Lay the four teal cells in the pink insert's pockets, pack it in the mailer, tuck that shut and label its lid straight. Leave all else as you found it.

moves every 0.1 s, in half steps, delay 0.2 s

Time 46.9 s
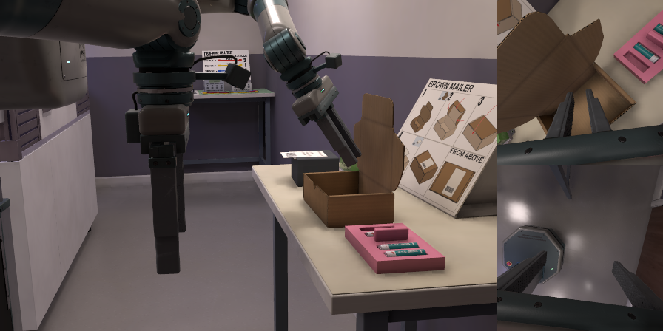C511 R475555409500600500506500400128e423477342 L553554538551586502454529416024e499457612

L485496638527536527500
L491496637527536527500e455478567
L496498637525536526500e457496565
L502500636527538524500e461500556
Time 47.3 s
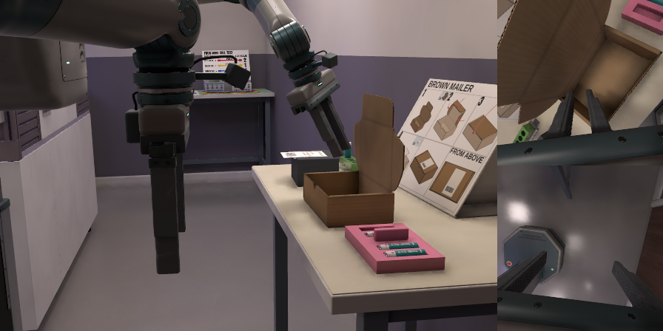C511 R475555409500600500506500400128e423477342 L551553558540591506434533432024e491450624

L508502636527538524500e469502544
L512504634528538526500e473522542
L517504633528538526500
L522506634528538526514
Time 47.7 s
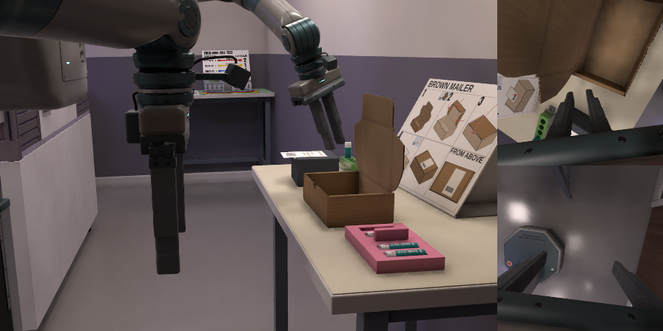C511 R475555409500600500506500400128e423477342 L551553579529595511419531451024e485450633

L527508634528538526500
L533508633528538526500
L538510630527538524500e511526493
L544510629527538524500e513534490
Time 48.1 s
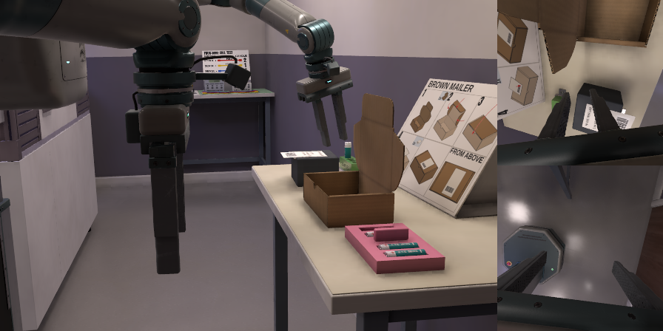C511 R475555409500600500506500400128e423477342 L555554599519596520407524473038e483453636

L548512627527538524500e520540482
L551514630528538526500
L554514627528538523500
L548524612525534520500
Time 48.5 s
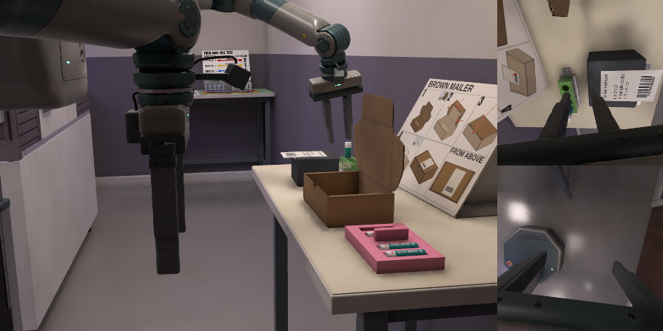C511 R475555409500600500506500400128e423477342 L563557621510594531401512497038e485458634

L537544587520526517500
L523554557515518510500
L513554531
L504540514
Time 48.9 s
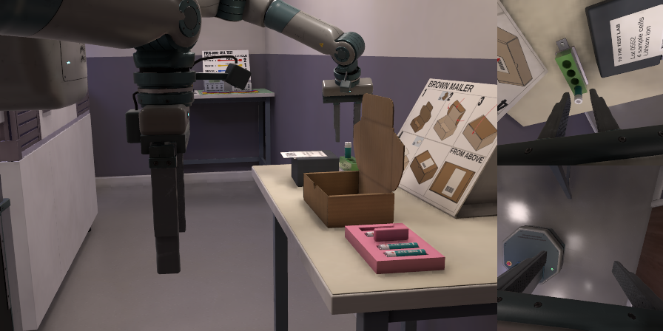C511 R475555409500600500506500400128e423477342 L569561635506592539401501512038e490465629

hold
hold
hold
hold
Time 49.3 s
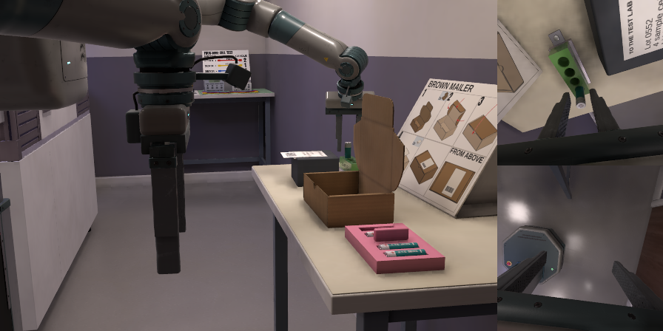C511 R475555409500600500506500400128e423477342 L570567638506591542401500515038e491468628

L499500502500500500462
hold
L499498502
hold
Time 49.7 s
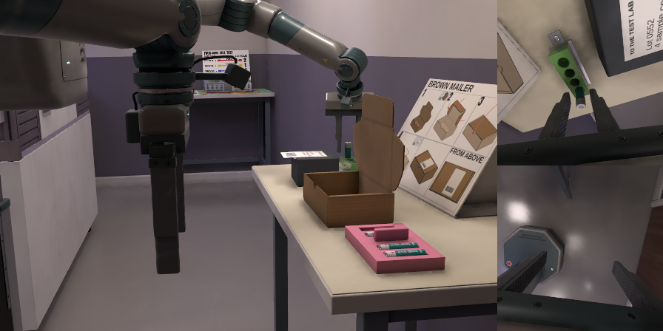C511 R475555409500600500506500400128e423477342 L570568638506590542401500515018e491469628

L497496500
L497486500
L497472500498500499500
L495444496498498499500
L490420487495496496500
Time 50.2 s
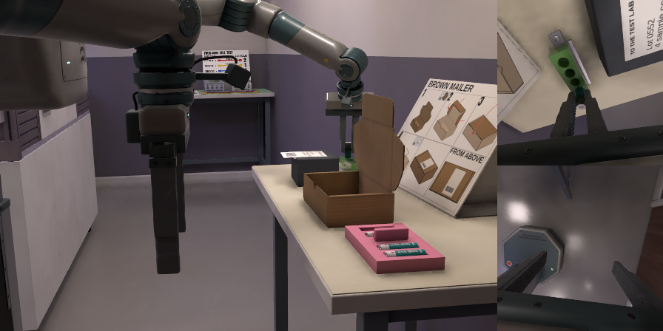C511 R475555409500600500506500400128e423477342 L570567638506590542401500515017e491468628

L474418456489486491500
L456430425481476485500e469440534
L440454396478468479500
L432470382475462477500
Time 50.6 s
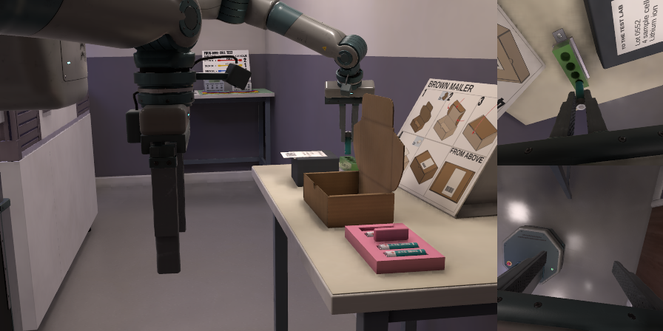C511 R475555409500600500506500400128e423477342 L568557634508591540401503512017e487460632

L429480375471460476500
L431484373471460476500
L436486373469460475500
L442488372469460475500
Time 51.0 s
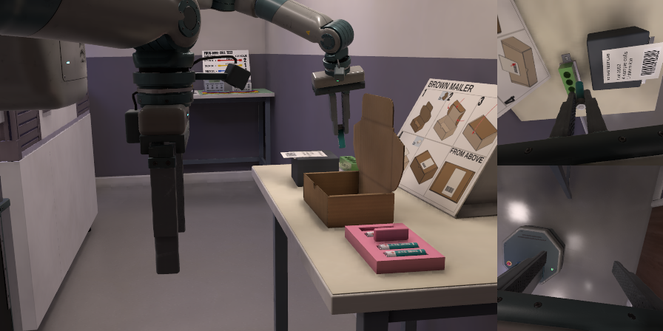C511 R475555409500600500506500400128e423477342 L559552617513594530402516492017e482454638

L449490370469460475500
L453492368471460476500e503498497
L461492367471460476500
L467494367472462474500
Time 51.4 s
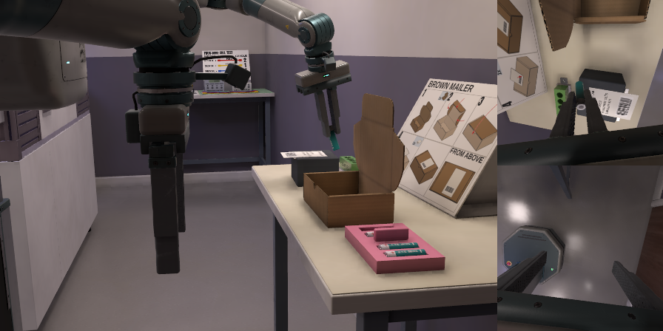C511 R475555409500600500506500400128e423477342 L551550597521596519409527469017e480454640

L473494366470462473500
L478496366470462473500
L485496364470460473500e543528450
L492498364470460473500e550530440
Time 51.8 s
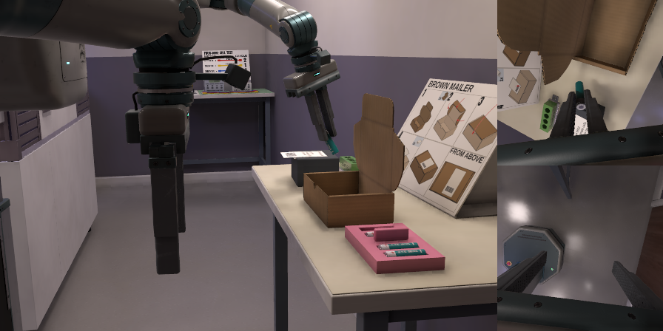C511 R475555409500600500506500400128e423477342 L546549574533594510424533444017e483456636

L499498362470460473500e555534426
L506500360470460473500e556546422
L511502361470462473500e558550410
L513502361470462473500e558556400
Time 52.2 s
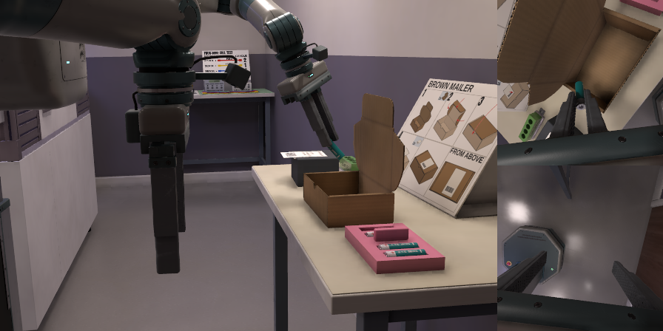C511 R475555409500600500506500400128e423478342 L546549556543590505440533427017e491461627

L516504361470462473500e555558395
L516504363470460473500e551566387
L516506363470460473500e547570380
L515510368470460473500e540572372
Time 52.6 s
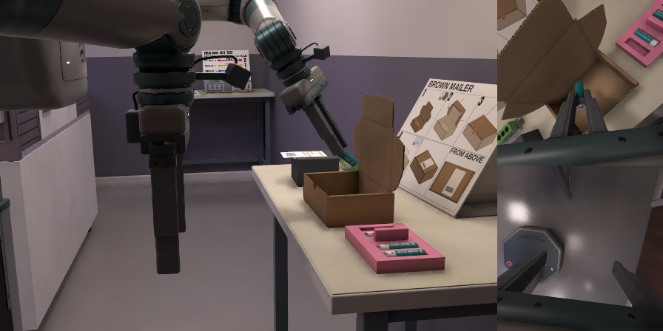C511 R475555409500600500506500400128e423478342 L549550535554584502461528412017e500469611

L514514369472460472500
L512520375472462472500
L510528381472462472500
L508540393472462472500
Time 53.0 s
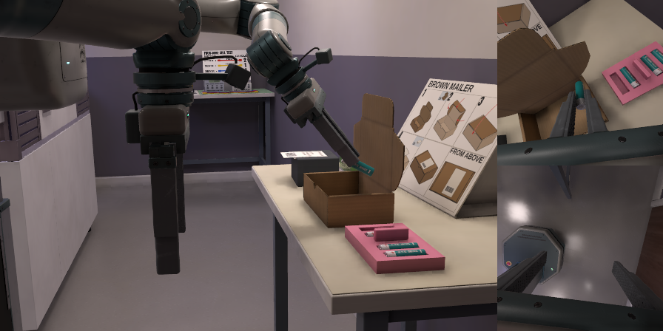C511 R475555409500600500506500400128e423478342 L552552512566575504487516402017e506480592

L504558413475466477500e495590390
L501570436480472481500e491572410
L499566463486482486500e494542435
L498554483e496520458
